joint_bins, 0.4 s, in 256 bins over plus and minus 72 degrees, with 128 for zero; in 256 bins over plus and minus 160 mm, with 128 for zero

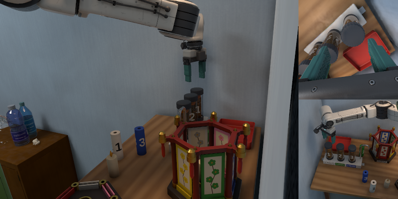R joints -36 74 -86 70 73 -88 146, 606 584 248, 0 0 -100, 65 76 0, 72. Torso joints 593. Base. Camera 701 -395 490, -29 90 -32, 96 28 -9

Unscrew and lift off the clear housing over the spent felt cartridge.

120 124 124 110 127 139 120 195 128 128 128 128
